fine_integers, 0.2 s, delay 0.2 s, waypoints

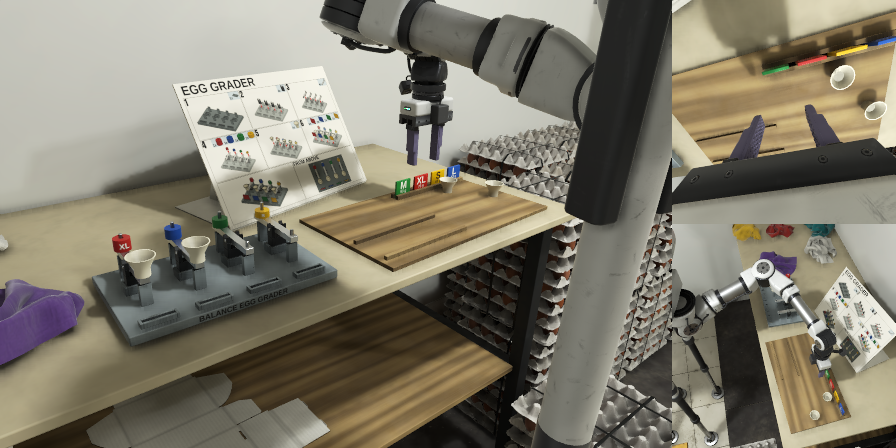R 772 -99 114, -1 0 -100, 25 -97 0, 57. Base. Camera -153 518 423, 84 -38 -39, -41 -91 1
77243,-9929,11370,-31152,-3934,185,5747,0,0,0

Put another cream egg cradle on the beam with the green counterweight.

80434,-17997,10126,-31294,-3204,-6,5747,70,-45,2
